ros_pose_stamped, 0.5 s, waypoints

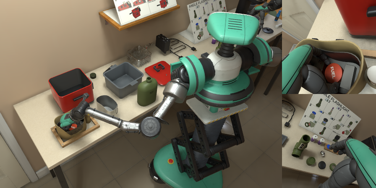R 324 -491 1183, 0 0 -100, 100 0 0, 96, tips 15 -12 123, 21 106 124, 4 106 125, -13 107 122, -28 104 102. L 186 763 898, 3 -10 -99, -56 -82 7, 31, tips 15 -15 124, 15 -77 125, 6 -45 63, -10 -43 56, -22 -42 50. Base. Camera -679 792 1985, 62 -31 -72, -41 -91 3
right_pose: {position: {x: 0.3237, y: -0.4913, z: 1.1826}, orientation: {x: -0.707, y: -0.707, z: 0.000, w: 0.000}}
right_gripper: {position: 0.0960}
right_thumb: {thumb_x: 0.0149, thumb_y: -0.0120, thumb_z: 0.1231}
right_index: {index_x: 0.0211, index_y: 0.1056, index_z: 0.1242}
right_middle: {middle_x: 0.0039, middle_y: 0.1063, middle_z: 0.1253}
right_ring: {ring_x: -0.0126, ring_y: 0.1067, ring_z: 0.1216}
right_little: {little_x: -0.0282, little_y: 0.1044, little_z: 0.1022}
left_pose: {position: {x: 0.1855, y: 0.7631, z: 0.8984}, orientation: {x: 0.955, y: -0.293, z: 0.028, w: 0.045}}
left_gripper: {position: 0.0310}
left_thumb: {thumb_x: 0.0152, thumb_y: -0.0148, thumb_z: 0.1239}
left_index: {index_x: 0.0152, index_y: -0.0768, index_z: 0.1246}
left_middle: {middle_x: 0.0064, middle_y: -0.0448, middle_z: 0.0627}
left_ring: {ring_x: -0.0101, ring_y: -0.0432, ring_z: 0.0558}
left_little: {little_x: -0.0220, little_y: -0.0420, little_z: 0.0504}
base: {forward: 0.0000, left: 0.0000, turn_left: 0.000}

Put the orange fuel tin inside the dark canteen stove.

right_pose: {position: {x: 0.3233, y: -0.4913, z: 1.1827}, orientation: {x: -0.707, y: -0.707, z: 0.000, w: 0.000}}
left_pose: {position: {x: 0.1848, y: 0.7628, z: 0.9337}, orientation: {x: 0.955, y: -0.293, z: 0.028, w: 0.045}}
left_gripper: {position: 0.0413}
left_thumb: {thumb_x: 0.0143, thumb_y: -0.0057, thumb_z: 0.1240}
left_index: {index_x: 0.0143, index_y: -0.0811, index_z: 0.1255}
left_middle: {middle_x: 0.0064, middle_y: -0.0448, middle_z: 0.0626}
left_ring: {ring_x: -0.0102, ring_y: -0.0434, ring_z: 0.0557}
left_little: {little_x: -0.0217, little_y: -0.0420, little_z: 0.0503}
base: {forward: 0.0000, left: 0.0001, turn_left: 0.000}
